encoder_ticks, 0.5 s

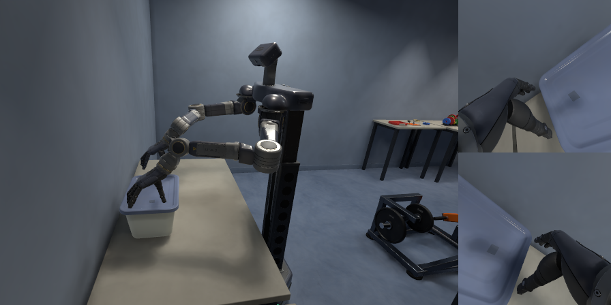R joints -8 82 -88 59 44 -80 73, 600 87 196, 1 -8 -100, 100 -6 1, 96, tips 18 -10 124, 22 104 125, 4 107 125, -13 107 121, -28 105 102. L joints 63 80 -87 78 63 -55 20, 604 400 197, 1 8 -100, -100 -4 -2, 96, tips 20 6 125, 23 -103 125, 4 -106 125, -13 -107 122, -28 -104 102. Torso joints 685. Base. Camera 500 1201 685, -21 -91 -35, -98 21 6
1961,2982,1049,2721,2552,1139,2880,96,18,-10,124,22,104,125,4,107,125,-13,107,121,-28,105,102,2770,2953,1055,2932,2762,1420,2276,96,20,6,125,23,-103,125,4,-106,125,-13,-107,122,-28,-104,102,685,0,0,2048

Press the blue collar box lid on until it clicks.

2043,3018,1069,2854,2575,1072,2886,95,15,-12,124,22,106,124,4,106,126,-13,106,121,-28,104,102,2830,2990,1094,2951,2831,1386,2207,96,16,12,123,21,-106,124,4,-106,125,-13,-107,122,-28,-104,102,685,0,0,2048
